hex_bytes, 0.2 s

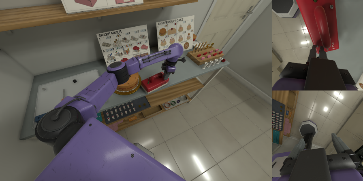R 423 249 13, 0 100 0, 86 0 -52, 94. L 214 528 490, 0 100 0, -6 0 100, 14. Base. Head 31 55. Camera 624, 0 82 57, 100 0 0

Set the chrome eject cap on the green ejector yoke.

8008008008008008000008417F06688027FB7C1DAB800800800800800
